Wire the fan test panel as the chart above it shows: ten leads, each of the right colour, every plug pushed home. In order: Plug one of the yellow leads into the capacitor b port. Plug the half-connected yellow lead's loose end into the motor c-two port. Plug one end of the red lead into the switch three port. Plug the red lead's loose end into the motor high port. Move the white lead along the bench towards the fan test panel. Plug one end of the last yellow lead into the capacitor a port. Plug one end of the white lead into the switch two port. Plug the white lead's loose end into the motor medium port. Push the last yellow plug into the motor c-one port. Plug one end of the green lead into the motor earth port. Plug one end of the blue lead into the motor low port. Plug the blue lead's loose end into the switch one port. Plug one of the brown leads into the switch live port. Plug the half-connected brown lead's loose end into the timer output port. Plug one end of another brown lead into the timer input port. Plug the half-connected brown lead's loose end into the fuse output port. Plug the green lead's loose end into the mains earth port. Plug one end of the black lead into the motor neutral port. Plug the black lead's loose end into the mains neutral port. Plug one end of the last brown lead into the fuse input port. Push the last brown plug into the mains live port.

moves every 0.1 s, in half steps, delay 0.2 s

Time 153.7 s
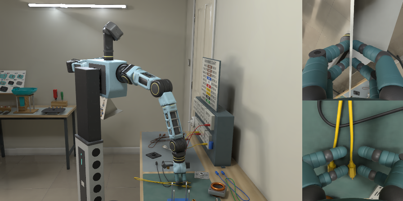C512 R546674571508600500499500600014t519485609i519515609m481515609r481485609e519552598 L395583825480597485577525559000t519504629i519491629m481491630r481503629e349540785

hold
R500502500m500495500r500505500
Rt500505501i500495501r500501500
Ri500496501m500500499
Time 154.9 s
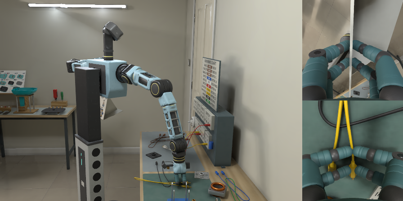C512 R546674570508600500499500600000t519493609i519508609m481510608r481490608e519552598 L395583826480597485577525559000t519504629i519491629m481491630r481503629e349540785

hold
hold
R498490499
R498472499
R496440499
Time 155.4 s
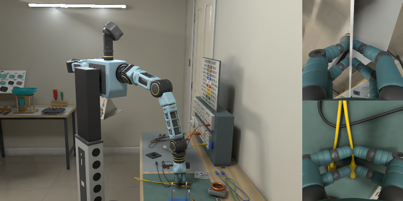C512 R546674571508600500500500600000t519493609i519508609m481510608r481490608e519552598 L395583826480597485577525559000t519504629i519491629m481491630r481503629e349540785

R497408497502500501500
R498374495e451382467
R498348493502498501500
R502330494
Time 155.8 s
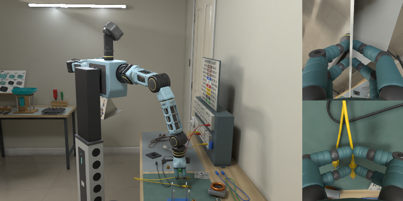C512 R545662570507600500500500600000t519493609i519508609m481510609r481490608e514540592 L395583825480597485577525559000t519504629i519491629m481491630r481503629e349540785

R504324495499496502500
R503322497
R503324499
R501324503e432386532
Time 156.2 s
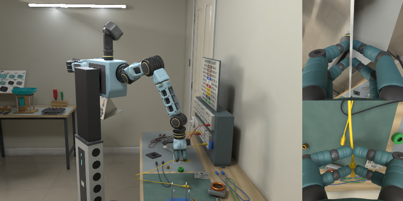C512 R545635569507600499499501600000t519493609i519508609m481510609r481490608e506517592 L395583825480597485577525559000t519504629i519491629m481491630r481503629e349540785

R502324505504498501500
R502324507504496501500i500495497
R501330509t500504497i500494496m500495497r500505497
R501360513
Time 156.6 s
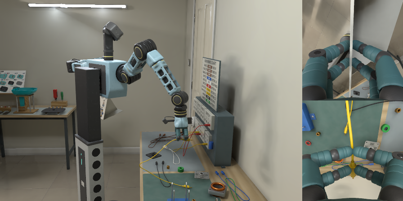C512 R545608570507600499498501600000t519493609i519508609m481510609r481490608e495499598 L395583825480597485577525559000t519504629i519491629m481491630r481503629e349540785

R504394518503498503500i500493495m500494496r500506496e439472509
R504420523t500504497i500493495m500493495e403528456
R504432517t500505497i500492495r500507495e389570427
R502436511i500492494m500492494e399586426
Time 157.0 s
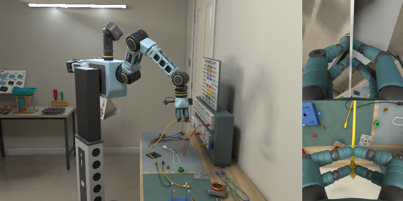C512 R546588573506600500497500600000t519494608i519507609m481510609r481490608e485492601 L395583826480597484577525559000t519504629i519491629m481491630r481503629e349540785

R504436536500500500500t500505496i500491494r500508494e425580444
R510436581t500506496i500491493m500491494r500509494e451568458 Lt500482490r500466471
R516460623499498502500e476568461
R517496649e504576461
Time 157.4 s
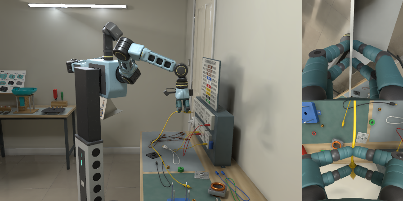C512 R546578578506600501497500600000t519494609i519507609m481510608r481490608e470504591 L395583825480597485577525559000t519504629i519491629m481491630r481503629e349540785

R516534657e528558470
R514560657e547538481
R510580651502498501500e565518492
R505592647e580516498
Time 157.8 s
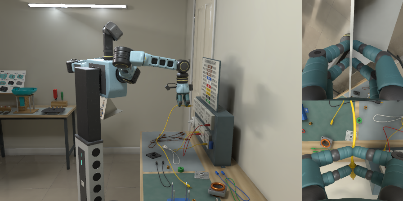C512 R549580602506600499496501600000t519494609i519507609m481509608r481490609e473513586 L395583826480597485577525559000t519504629i519491629m481491630r481503629e349540785

R501602641e594510505
R498610636502498501500
R497620629
R496628625
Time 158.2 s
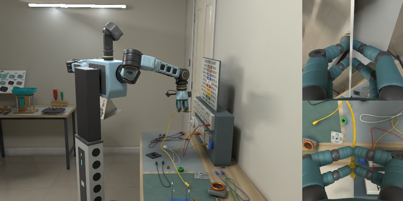C512 R550595625505600499496502600000t519494609i519507609m481509609r481490609e487515586 L395583826480597485577525559000t519504629i519491629m481491630r481503629e349540785

R498634614504498500500
R499640606
R504648593
R510654581
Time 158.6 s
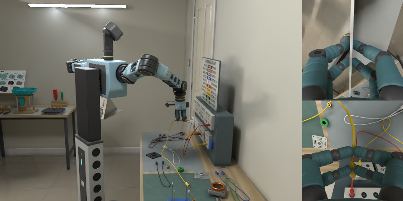C512 R551616643505600499495501600000t519494609i519507609m481509609r481490609e507525590 L395583826480597485577525559000t519504629i519491629m481491630r481503629e349540785

R533652566
R561644553
R591618536
R611586522
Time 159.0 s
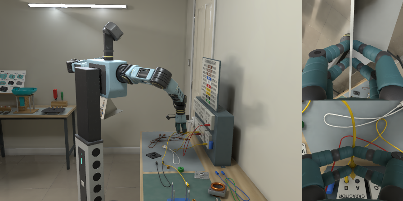C512 R556639655505600500495500600000t519494609i519507609m481509609r481490609e522544598 L395583826480597484577525559000t519504629i519491629m481491630r481503629e349540785

R609552511
R592528504
R563512502
hold
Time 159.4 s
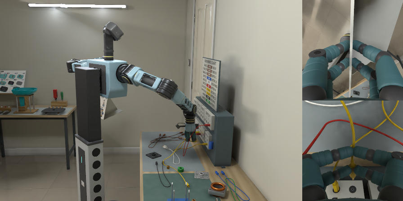C512 R573650658504600500495500600000t519494609i519507609m481509609r481490609e528556608 L395583826480597485577525559000t519504629i519491629m481491630r481503629e349540784

hold
hold
hold
hold
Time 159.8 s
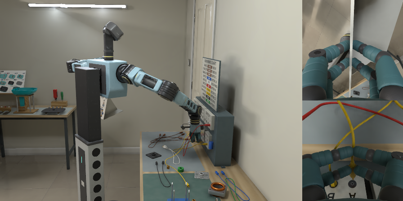C512 R577651659505600500494500600000t519494609i519507609m481509609r481490609e529558610 L395583826480597485577525559000t519504629i519491629m481491630r481503629e349540784

hold
R501500498
R505498498499502497500
R510498497499504497500
R511498498
R513498499
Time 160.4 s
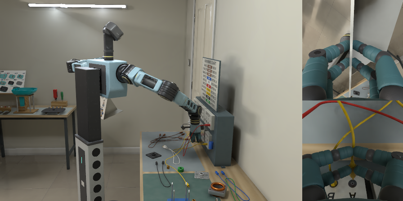C512 R578651658506600500495500600000t519494609i519507609m481509609r481490609e529558610 L395583826480597484577525559000t519504629i519491629m481491630r481503629e349540784

R515498499
R515498499
R515500499
R515500499
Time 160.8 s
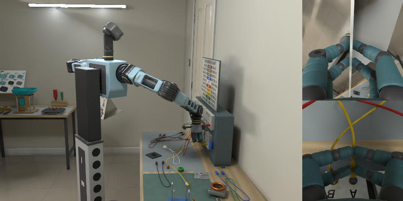C512 R580651659506600500496501600000t519494609i519507609m481509609r481490609e529559611 L395583826480597484577525559000t519504629i519491629m481491630r481503629e349540784

R515500499
R515498499
R517500500
R517500500
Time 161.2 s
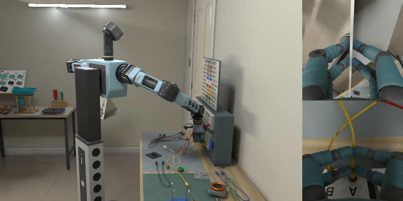C512 R582651659506600500496501600000t519494609i519507609m481509609r481490609e530560612 L395583826480597485577525559000t519504629i519491629m481491630r481503629e349540784

R520500499
R520498499i500490493
R518500498
hold
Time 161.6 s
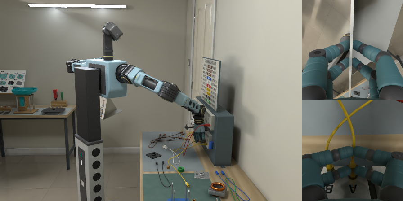C512 R584651659506600500496501600000t519495609i519507609m481509609r481490609e531561614 L395583826480597484577525559000t519504629i519491629m481491630r481503629e349540785

hold
hold
hold
R503500499i500491493
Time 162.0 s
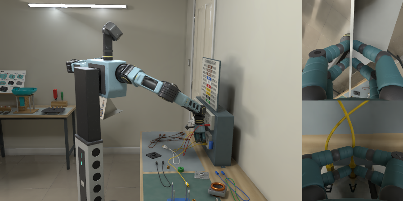C512 R584651659506600500496501600000t519494609i519507609m481509609r481490609e531561614 L394583826480597484577525559000t519504629i519491629m481491630r481503629e349540785

R494500498t500501498i500496496m500495496r500505496
R493500497t500494500i500504499m500502499r500498499
R493498497t500490500i500509500m500506500r500494500
R494484498t500490501i500510501m500507501r500493501
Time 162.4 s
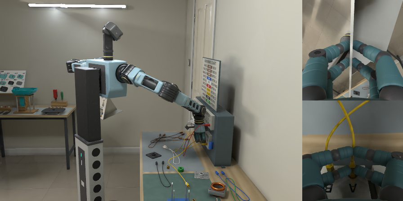C512 R584651659507600500496501600000t519493608i519507609m481510608r481490608e530560613 L395583826480597484577525559000t519504629i519491629m481491630r481503629e349540785

R486466497i500507501m500506501r500494501
R457454495t500498500i500503500r500497500
R417454493t500495500i500506500m500506500r500494500
R378464491499496502500t500493500i500507500m500507500r500493500
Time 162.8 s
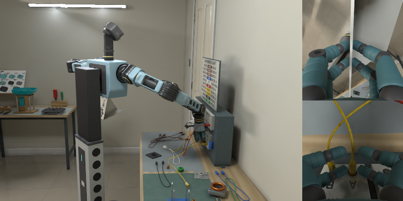C512 R582647659507600500496501600017t519483609i519516609m481516609r481483609e530557611 L395583826480597484577525559000t519504629i519491629m481491630r481503629e349540784

R349476493501490503500
R344488502501468503500i500504500m500504500
R353498511501444503500
R376508522501418503500
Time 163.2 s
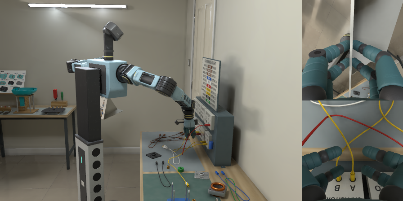C512 R562642658507600500491501600030t519477609i519523609m481523609r481477609e524548601 L395583826480597484577525559000t519504629i519491629m481491630r481503629e349540784

R401514531501398503500
R424518538501386503500
R442520542501380503500
R457520548502376501500
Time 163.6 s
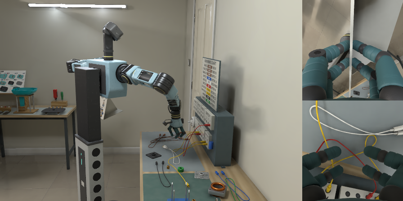C512 R544644663506600503444501583031t519476609i519524609m481524609r481476609e522547600 L395583826480597484577525559000t519504629i519491629m481491630r481503629e349540785

R467522549502376501500e518534526
R473524554502374501500
R478524558502374501500
R479528563503374499500
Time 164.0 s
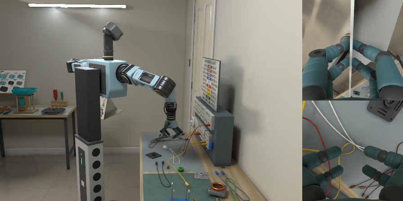C512 R538647671502600507404500529031t519476609i519524609m481524609r481476609e525552603 L395583826480597485577525559000t519504629i519491629m481491630r481503629e349540785

R479534563503376499500
R480550559503388499500
R483564551501404498500
R487570534500436500500
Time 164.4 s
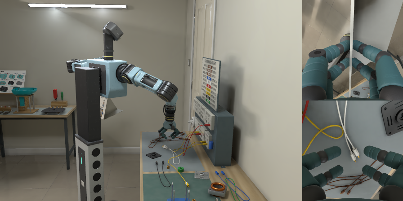C512 R535653681497600507407500462031t519476609i519524609m481524609r481476609e528561611 L395583826480597484577525559000t519504629i519491629m481491630r481503629e349540784

R493566519501464498500
R496546505e504520523
hold
hold
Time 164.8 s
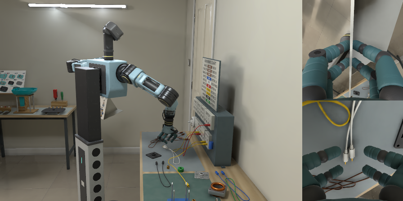C512 R533663686495600506422500438031t519476609i519524609m481524609r481476609e530568618 L395583826480597484577525559000t519504629i519491629m481491630r481503629e349540784

hold
hold
hold
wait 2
R501500496
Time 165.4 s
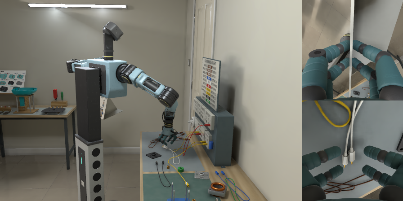C512 R533664686496600506422500437031t519476609i519524609m481524609r481476609e530568618 L395583826480597484577525559000t519504629i519491629m481491630r481503629e349540784

hold
hold
Lt499482490m501538467r501466472
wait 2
R499498497499500502500t500512500i500488500m500488500r500512500
R499500497t500502499i500497499m500497499r500503499
R501506498496500499500t500504500i500496500m500496500r500504500
R501516496491500495500t500505500i500495500m500495500r500505500
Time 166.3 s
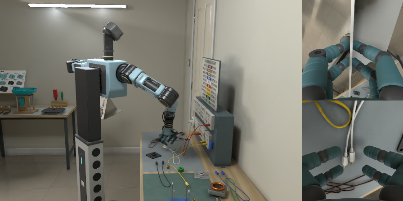C512 R534664685495600506422500438022t519482610i519519610m481519609r481481609e530568618 L395583826480597484577525559000t518504629i519491629m481491630r481503629e349540784

R501522496488500491500t500505500i500495500m500495500r500505500
R501526496487500489500t500505500i500495500m500495500r500505500
R501530496491500490500t500502498i500497498m500497498r500503498
R501530496492500493500t500504497i500494496m500494496r500506496
